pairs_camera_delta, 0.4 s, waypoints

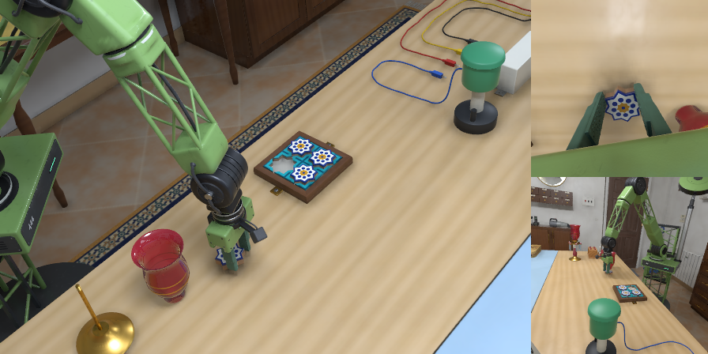R -56 172 1389, 13 72 69, -45 66 -60, 46. Base. Camera 1098, -13 -71 -69

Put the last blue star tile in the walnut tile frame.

position x=+16 y=-60 z=+9 rotation rx=-0.1 ry=-0.4 rz=-0.4 grip=-8 | base forward=+0 left=+0 turn_left=+0.0
